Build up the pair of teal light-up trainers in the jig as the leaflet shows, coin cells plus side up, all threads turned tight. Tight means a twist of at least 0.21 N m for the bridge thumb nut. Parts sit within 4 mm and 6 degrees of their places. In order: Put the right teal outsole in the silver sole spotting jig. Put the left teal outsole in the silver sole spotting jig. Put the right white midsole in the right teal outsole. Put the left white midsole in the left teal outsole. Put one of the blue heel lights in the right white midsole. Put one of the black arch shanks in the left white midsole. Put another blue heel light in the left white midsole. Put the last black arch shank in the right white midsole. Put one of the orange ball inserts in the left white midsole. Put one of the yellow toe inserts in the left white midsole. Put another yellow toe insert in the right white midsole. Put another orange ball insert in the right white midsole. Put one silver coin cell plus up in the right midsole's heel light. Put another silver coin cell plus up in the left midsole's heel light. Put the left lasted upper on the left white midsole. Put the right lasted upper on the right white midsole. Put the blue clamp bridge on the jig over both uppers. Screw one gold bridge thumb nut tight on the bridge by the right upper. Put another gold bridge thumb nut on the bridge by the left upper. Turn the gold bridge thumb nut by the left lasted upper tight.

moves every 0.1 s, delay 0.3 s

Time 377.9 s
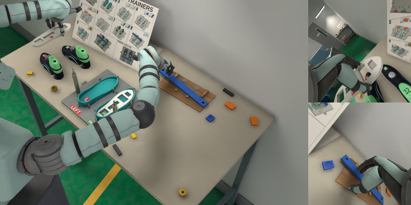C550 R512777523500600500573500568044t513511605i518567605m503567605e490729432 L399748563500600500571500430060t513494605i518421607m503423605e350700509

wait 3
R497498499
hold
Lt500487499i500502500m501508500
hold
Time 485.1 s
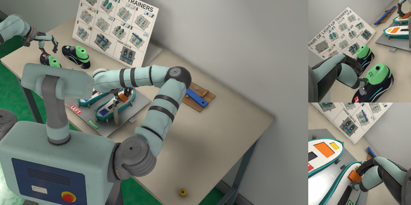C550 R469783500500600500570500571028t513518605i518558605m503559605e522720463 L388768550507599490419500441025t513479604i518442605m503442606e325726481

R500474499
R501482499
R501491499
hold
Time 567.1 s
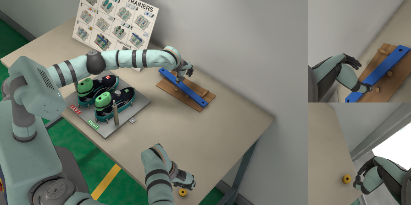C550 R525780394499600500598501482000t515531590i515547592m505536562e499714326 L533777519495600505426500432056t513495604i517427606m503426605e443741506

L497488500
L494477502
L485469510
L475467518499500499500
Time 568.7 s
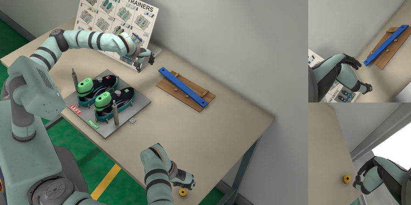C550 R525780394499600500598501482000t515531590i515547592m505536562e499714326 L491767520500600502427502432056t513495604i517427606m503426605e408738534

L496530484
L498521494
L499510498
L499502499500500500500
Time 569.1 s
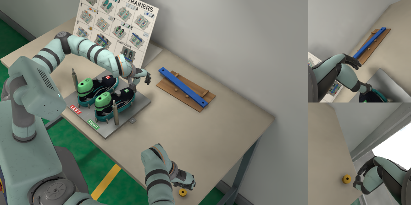C550 R525780394499600500598501482000t515531590i515547592m505536562e499714326 L488778503500600500427500432056t513495604i517427606m503426605e411743533

hold
hold
hold
hold
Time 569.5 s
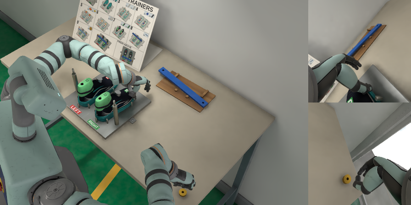C550 R525780394499600500598501482000t515531590i515547592m505536562e499714326 L488783502500600500427500432056t513495604i517427606m503426605e411745532

hold
L500498500
hold
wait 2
L496499502
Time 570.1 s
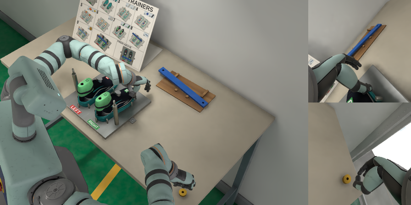C550 R525780394499600500598501482000t515531590i515547592m505536562e499714326 L489783502500600500427500432056t513495604i517427606m503426605e411745532

L494499505
L494499505
L495499503
L496499502
L497499502
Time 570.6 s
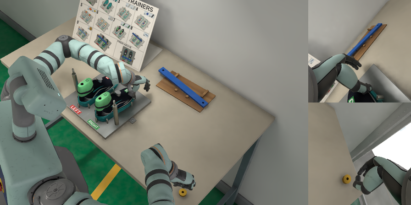C550 R525780394499600500598501482000t515531590i515547592m505536562e499714326 L487783504500600500427500432056t513495604i517427606m503426605e409744533

hold
Lt498500500
hold
Lt497500500
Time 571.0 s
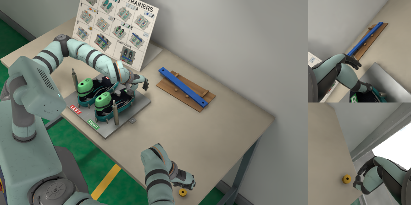C550 R525780394499600500598501482000t515531590i515547592m505536562e499714326 L486783505500600500427500432056t514495605i517427606m503426605e408744534

hold
L498499501
L497499502t496499500
L496499502
L496499501t496500500
hold
Lt498501500
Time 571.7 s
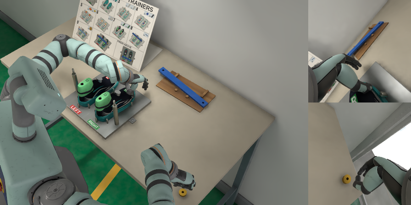C550 R525780394499600500598501482000t515531590i515547592m505536562e499714326 L486783505500600500427500432055t513494605i517427606m503426605e407744534

hold
Lt498502500
L498497500t499499500i500502500m500503501
L498489500t500497500i500504500m500505501
L500479501m500504500
L507469502i500501500m500501500
L517462505501500500500t501489499i500507500m500504499
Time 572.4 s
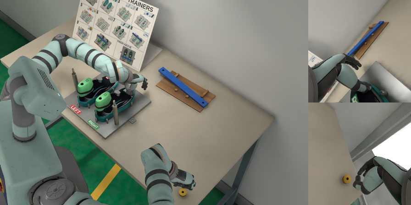C550 R525780394499600500598501482000t515531590i515547592m505536562e499714326 L485782506500600500427500432053t513493605i517428606m503428605e407743534

L533471509501500501500t500499500i500501500m500501500
L545485513501500501500t500494499i500505499m500503499
L551495515502501501500t499504500i500498500m500499500
L552501515
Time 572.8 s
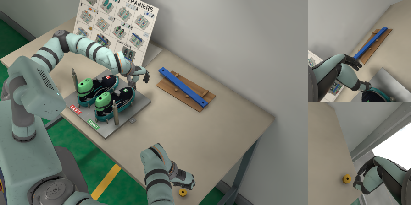C550 R525780394500600500598500482000t515531590i515547592m505536562e499714326 L491769508500600500427500432042t513487605i517433606m503432605e414737532

L552503515503500500500
L551505515503500500500
L544510512
L534516510502500499500t500501500
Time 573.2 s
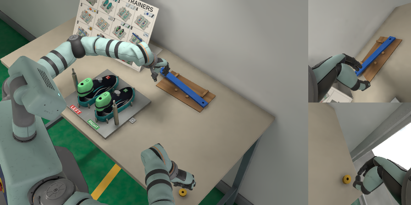C550 R526780394499600500598501482000t515531590i515547592m505536562e499714326 L514768514496600501426498432044t513488604i517432606m503432605e431739520

L520518507
L506516503502500498500
L500509501
hold
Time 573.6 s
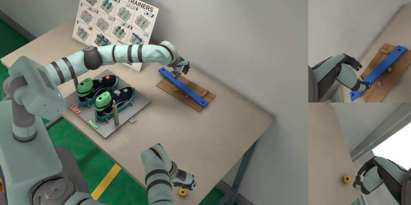C550 R526780394499600500598501482000t515531590i515547592m505536562e499714326 L532773519494600503427498432045t512490605i517432606m503432605e443739506

hold
hold
hold
hold
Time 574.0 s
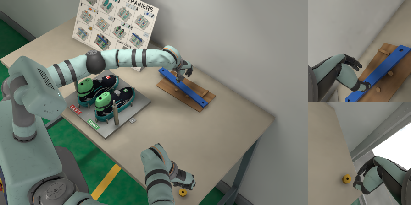C550 R525780394499600500598501482000t515531590i515547592m505536562e499714326 L533777520496600505426500432046t512490605i517432606m503432605e443741506

L497499500
hold
hold
hold
L498506499
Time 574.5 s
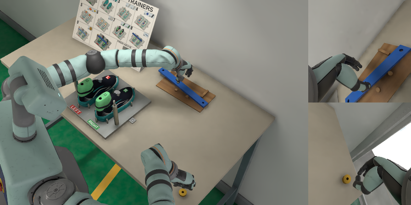C550 R525780394499600500598501482000t515531590i515547592m505536562e499714326 L533777520496600505426500432046t512490605i517432606m503432605e443741507

L498515498
L498520498
L498522499500500501500
L498518500
L497513499
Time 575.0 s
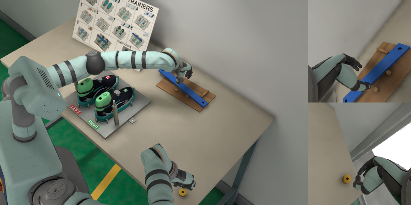C550 R525780394499600500598501482000t515531590i515547592m505536562e499714326 L533782519496600505426500432046t512490605i517432606m503432605e442744506

L497506499
L498500500
hold
hold
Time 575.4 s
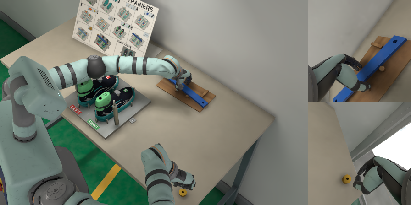C550 R526780394499600500598501482000t515531590i515547592m505536562e499714326 L533790519495600505426500432046t512490605i517432606m503432605e442747506

hold
Rt500497504i499505505
Rt500486511i497517512
Rt499471514i496532512
Rt499466510i498533507
Rt500472503i501522501
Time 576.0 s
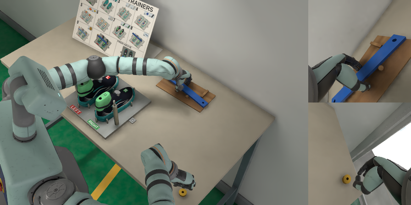C550 R526780394499600500598501482001t515530592i515550595m505536562e499714326 L533790519495600505426500432046t512490605i517432606m503432605e443747506

Rt499483498i502512498
hold
Ri500504499
hold
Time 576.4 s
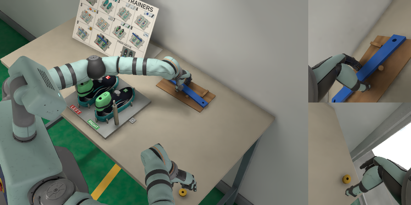C550 R525780394499600500598501482054t514495605i512585605m505536562e499714326 L533790519495600505426500432046t512490605i517432606m503432605e443747506

hold
hold
R500498501t500508502i500498501 Lt500497500i500503500m500503500
R500498502t500513501i500492501 Lt500495500i500505500m500505500
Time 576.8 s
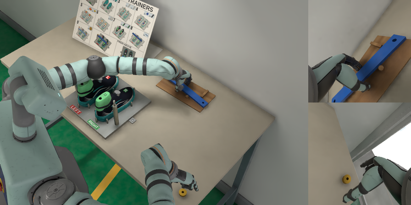C550 R525780394499600500598501482060t513490603i513589604m505536562e499714326 L533790519495600505426500432046t512490605i517432606m503432605e443747506

R500498501499500499500t500516501i500489501
Rt500512500i500488500 Lt500495500i500506500m500505500
Rt500512500i500492499 Lt500496500i500506500m500505500
R498498501t500506500i500492499 Lt500496500i500506500m500505500
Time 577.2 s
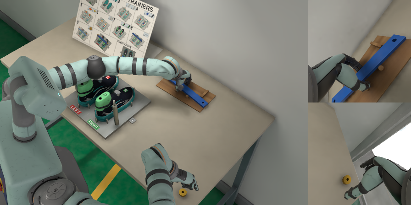C550 R526780394500600500598500482045t513501605i513581606m505536562e500714327 L533790519495600505426500432039t513487605i517436606m503436605e443747506

Rt500504500i500497500 Lt500496500i500501500m500505500
Rt500509499i500491500m500500499 Lt500495500m500499500
Rt500502500i500496500m500500501 Lt500495500
Rt500503500i500494500m499500500 Lt500499500i500502500m500501500
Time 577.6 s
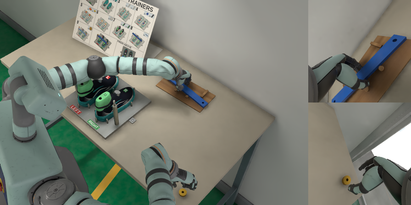C550 R526780395500600499598500482030t513511605i513571605m505536562e500714327 L533790519495600505426500432029t513483605i517441606m503441605e443747506

Rt501511498i501486498m500500498 Lt500492498i500508498m500505499
Rt500498500i500499500m500501500 Lt501485495i500513496m500508498
Rm500500501 Lt502479493i500516495m500508497
Ri499507501 L498497500
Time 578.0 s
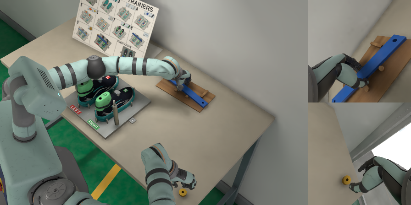C550 R526780395500600499598500482021t513517604i513563605m505536562e500714327 L533790519495600505426500432027t513480605i517441606m503440605e443747506

L498488500t502479493m500507498
L497476499i499514496
L494462497500500499500
L489452495
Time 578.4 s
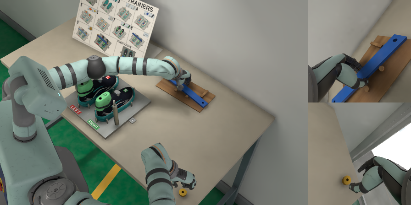C550 R526780395500600499598500482025t513513604i513565605m505536563e500714327 L533788519495600505426499432025t513479604i518442605m503442605e443747506

L479450490499500499500e489480516
L469454484498500498500e482483523
L461467481497500498500e478491525
L460479480497500499500e477495522
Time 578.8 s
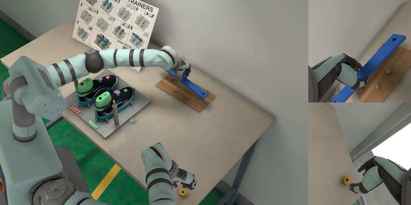C550 R526780395500600499598500482026t513513604i513566605m505536563e500714327 L529770516497600504426501432025t513479604i518442605m503442605e439739511

L468489484498500500500
L478494489498500500500
L489497494
L496498498
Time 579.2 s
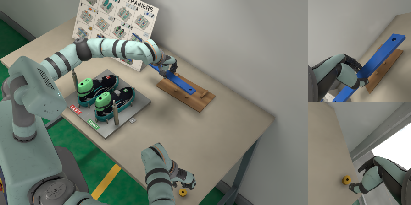C550 R526780395500600499598500482026t513513604i513566605m505536563e500714327 L514761509501600502426501432025t513479604i518442605m503442605e429736521

hold
hold
R498506501
R498515501501500500500
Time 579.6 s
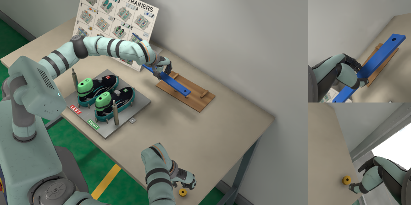C550 R526780395500600499598500482026t513513604i513566605m505536563e500714327 L511760507500600500426500432025t513479604i518442605m503442605e428736523

R498520501
R498521501
R499517500
R499512500
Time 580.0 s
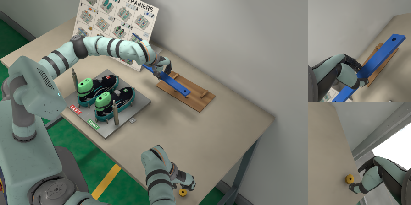C550 R526786395500600500598500482026t513513604i513566605m505536563e501717328 L511760507500600500426500432025t513479604i518442605m503442605e428736523

R498506500
hold
hold
Lt501480494m501508497
